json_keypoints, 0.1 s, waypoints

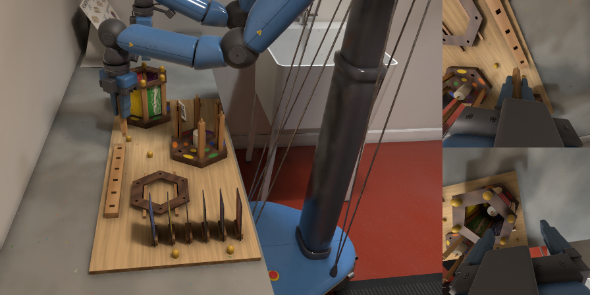R 522 -255 215, 0 0 -100, 0 -100 0, 94. L 586 56 159, 1 0 -100, 80 -60 1, 18. Base. Camera 457 1041 726, -13 -81 -58, -99 13 4
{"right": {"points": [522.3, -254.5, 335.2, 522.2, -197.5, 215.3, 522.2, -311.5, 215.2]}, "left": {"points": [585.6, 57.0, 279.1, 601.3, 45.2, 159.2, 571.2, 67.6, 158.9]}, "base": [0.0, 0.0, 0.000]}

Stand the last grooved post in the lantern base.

{"right": {"points": [522.2, -254.2, 335.2, 522.1, -197.2, 215.2, 522.1, -311.2, 215.2]}, "left": {"points": [511.2, 69.9, 271.6, 515.3, 60.9, 151.5, 505.7, 78.9, 151.6]}, "base": [0.3, -0.1, -0.001]}
